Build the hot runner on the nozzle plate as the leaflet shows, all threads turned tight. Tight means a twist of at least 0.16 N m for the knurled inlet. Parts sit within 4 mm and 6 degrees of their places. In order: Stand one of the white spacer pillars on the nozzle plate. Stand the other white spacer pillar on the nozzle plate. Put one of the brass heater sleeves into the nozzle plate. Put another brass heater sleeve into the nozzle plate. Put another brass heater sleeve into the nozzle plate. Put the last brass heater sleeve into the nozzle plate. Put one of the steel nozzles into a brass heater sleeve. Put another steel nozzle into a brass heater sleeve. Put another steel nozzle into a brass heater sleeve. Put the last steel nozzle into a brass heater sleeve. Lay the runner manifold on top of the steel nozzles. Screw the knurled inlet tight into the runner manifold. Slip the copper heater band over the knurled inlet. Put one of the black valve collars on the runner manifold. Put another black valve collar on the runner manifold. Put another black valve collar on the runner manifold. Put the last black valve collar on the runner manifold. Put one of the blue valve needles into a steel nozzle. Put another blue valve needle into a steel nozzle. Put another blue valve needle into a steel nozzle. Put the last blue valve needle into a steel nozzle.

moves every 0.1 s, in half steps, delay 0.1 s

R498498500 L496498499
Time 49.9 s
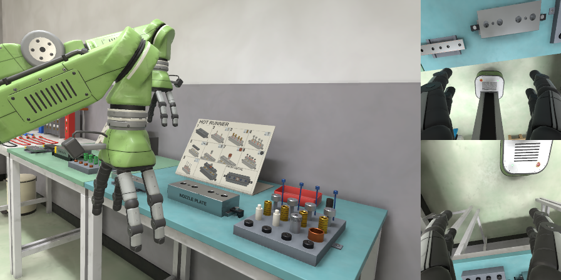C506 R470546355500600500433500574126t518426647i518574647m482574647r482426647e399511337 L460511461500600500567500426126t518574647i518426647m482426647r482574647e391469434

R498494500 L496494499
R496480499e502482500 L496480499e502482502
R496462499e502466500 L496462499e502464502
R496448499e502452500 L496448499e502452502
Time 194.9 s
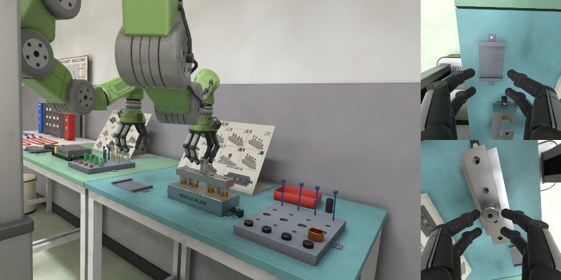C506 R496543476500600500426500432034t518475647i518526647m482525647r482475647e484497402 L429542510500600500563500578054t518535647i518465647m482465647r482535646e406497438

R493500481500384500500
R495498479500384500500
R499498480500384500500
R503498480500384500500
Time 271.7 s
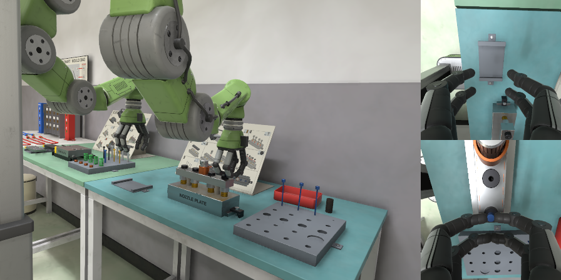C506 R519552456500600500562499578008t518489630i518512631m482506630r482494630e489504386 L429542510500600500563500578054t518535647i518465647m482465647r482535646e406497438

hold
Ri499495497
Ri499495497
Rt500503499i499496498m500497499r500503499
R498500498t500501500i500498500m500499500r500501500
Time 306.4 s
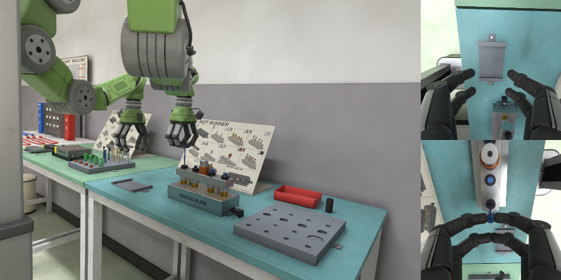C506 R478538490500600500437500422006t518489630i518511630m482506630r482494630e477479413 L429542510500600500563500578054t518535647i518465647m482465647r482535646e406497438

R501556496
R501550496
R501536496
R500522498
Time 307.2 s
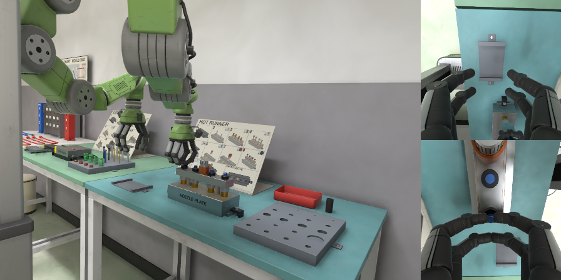C506 R478552490500600500437500422006t518489630i518511630m482506630r482494630e477485413 L429542510500600500563500578054t518535647i518465647m482465647r482535646e406497438

Rt500502499i500497499m500497499r500503499
Rt500499500i500501500m500501500r500499500
Rt500499500
Rt500498499i500502500m500502499r500498499
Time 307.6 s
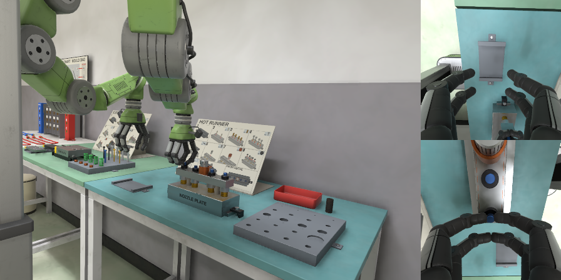C506 R478552490500600500437500422009t518487630i518512630m482507631r482493631e477485412 L429542510500600500563500578054t518535647i518465647m482465647r482535646e406497438

Rt500498499i500502500m500502499r500498499
R500500498t500495500i500505500m500506500r500494500
Rt500496501i500506501m500507501r500492501
R500498498t500499501i500506501m500506501
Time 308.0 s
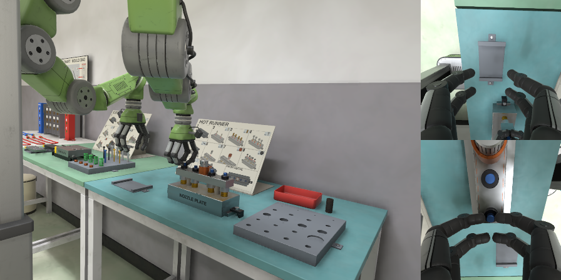C506 R478552490500600500437500422016t518483630i518515630m482511630r482489630e477485413 L429542510500600500563500578054t518535647i518465647m482465647r482535646e406497438

R501490496
R501478496t500502500m500502500
R500458498t500501500i500499501
R503444494t500498500i500499500m500503500r500497500
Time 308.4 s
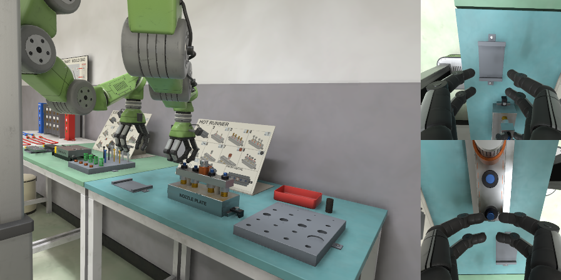C506 R478549490500600500438500422020t518484630i518520631m482516631r482484631e477485412 L429542510500600500563500578054t518535647i518465647m482465647r482535646e406497438

R510434485t500492501i500505500m500509500r500491500
R524430473t500487500i500511500m500514500r500486500
R547432452t500486502i500513501m500514501r500486501e519474466
R566438433498500500500t500491501
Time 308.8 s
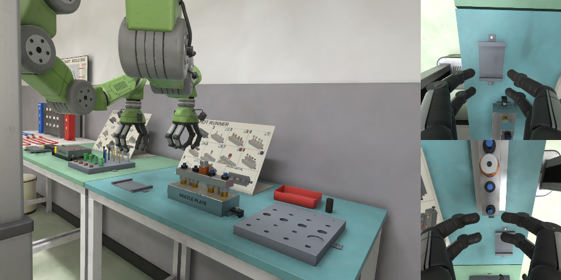C506 R481535487500600501437501422036t518474631i518526631m482526631r482474631e478481410 L428542510500600500563500578054t518535647i518465647m482465647r482535646e406497438

R578452420
R583470417
R585486415
R585496415e520512442
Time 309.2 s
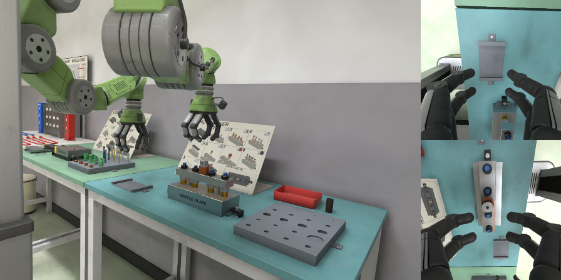C506 R498527470500600501437501422049t518467632i518532632m482532632r482468632e483478397 L429542510500600500563500578054t518535647i518465647m482465647r482535646e406497438

R584500417e517520448
R583500417e517524452 Le502500502
R583500415e514518456
R583500415e514516460 Le500498500
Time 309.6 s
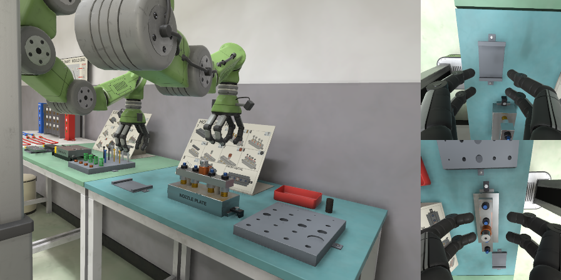C506 R515526453500600501437500422049t518467632i518532632m482532632r482467632e487482385 L429542510500600500563500578054t518535647i518465647m482465647r482535646e406497438

R580500418e513512465 Le500496500
R575500424e512510473 Le500494500
R557500441e509504481
R536500463e505502491
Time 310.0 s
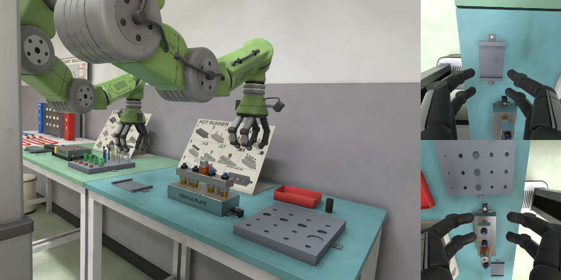C506 R532526437500600501437500422049t518467632i518532632m482532632r482467632e489485377 L429542510500600500563500578054t518535647i518465647m482465647r482535646e406497438

R515500482
hold
hold
hold
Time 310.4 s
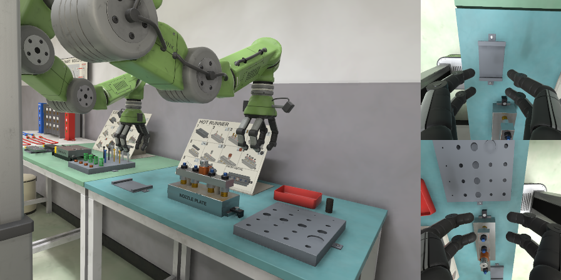C506 R535526434500600500437500422049t518467632i518532632m482532632r482467632e490485375 L429542510500600500563500578054t518535647i518465647m482465647r482535646e406496438

hold
hold
hold
hold
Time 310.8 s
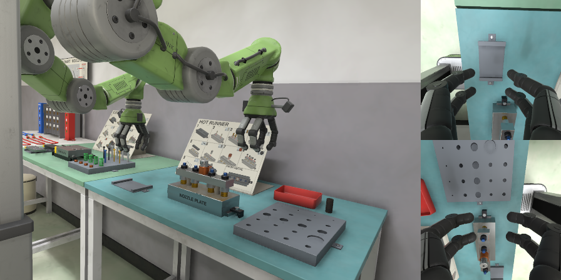C506 R535526434500600500437500422049t518467632i518532632m482532632r482467632e490485375 L429542510500600500563500578054t518535647i518465647m482465647r482535646e406496438

hold
hold
hold
hold
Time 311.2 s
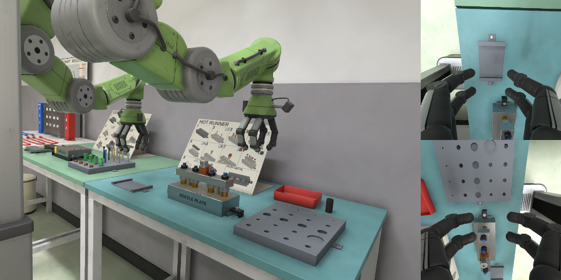C506 R535526434500600500437500422049t518467632i518532632m482532632r482467632e490485375 L429542510500600500563500578054t518535647i518465647m482465647r482535646e406496438

done
